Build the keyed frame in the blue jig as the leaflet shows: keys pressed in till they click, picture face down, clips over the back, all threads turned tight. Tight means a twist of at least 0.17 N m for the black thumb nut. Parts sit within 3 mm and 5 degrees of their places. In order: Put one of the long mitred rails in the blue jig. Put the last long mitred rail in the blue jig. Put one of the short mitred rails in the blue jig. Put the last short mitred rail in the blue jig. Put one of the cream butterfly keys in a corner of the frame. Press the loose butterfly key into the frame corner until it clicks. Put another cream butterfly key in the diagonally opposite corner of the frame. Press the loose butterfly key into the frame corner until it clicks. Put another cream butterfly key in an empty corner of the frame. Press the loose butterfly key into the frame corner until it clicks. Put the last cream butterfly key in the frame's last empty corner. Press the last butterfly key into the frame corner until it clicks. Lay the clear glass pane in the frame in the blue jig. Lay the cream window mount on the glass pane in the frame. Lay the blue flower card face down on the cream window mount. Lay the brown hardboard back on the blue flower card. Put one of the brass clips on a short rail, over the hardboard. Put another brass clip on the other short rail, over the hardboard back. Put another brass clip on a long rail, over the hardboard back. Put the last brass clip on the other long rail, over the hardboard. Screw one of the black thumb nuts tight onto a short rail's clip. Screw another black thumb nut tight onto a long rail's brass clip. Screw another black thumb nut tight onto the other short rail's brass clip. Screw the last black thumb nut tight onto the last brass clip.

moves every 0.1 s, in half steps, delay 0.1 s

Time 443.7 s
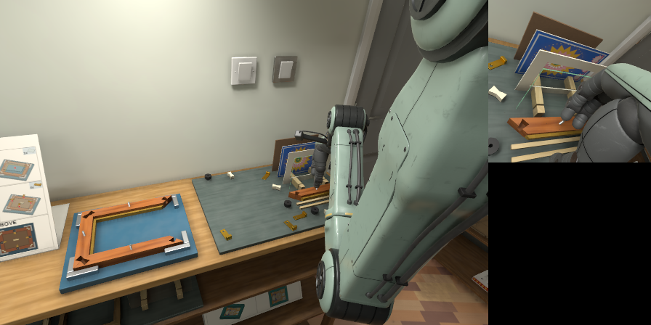C531 R566616422498600498528502596045t520524648i530588650m508588650r486548580e549596315

R542538512500518496500
R518524504
R506508501501502498500
hold
hold
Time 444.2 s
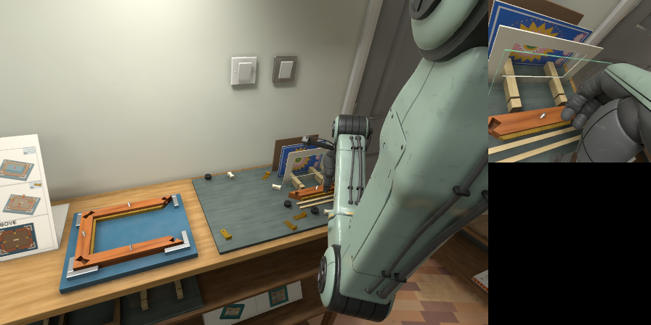C531 R574622424499600498539502592045t520524648i530588650m508588650r486548580e550595317

hold
hold
hold
R499502497
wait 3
R501512517
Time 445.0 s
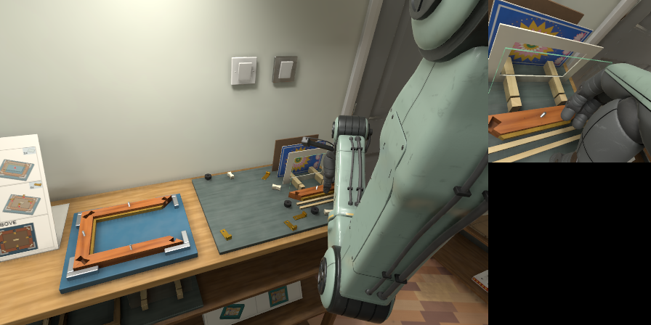C531 R574623424499600498539502592045t520524648i530588650m508588650r486548580e550595316

R499526532
R499538532
R499542521
R498538508
R498530499
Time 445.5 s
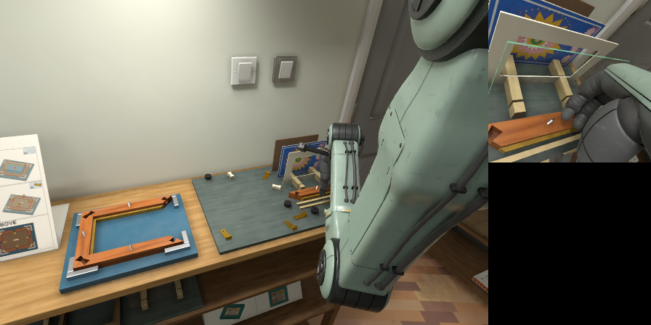C531 R574631430499600498539502592045t520524648i530588650m508588650r486548580e550595320

R499518497
hold
hold
R500500500
hold
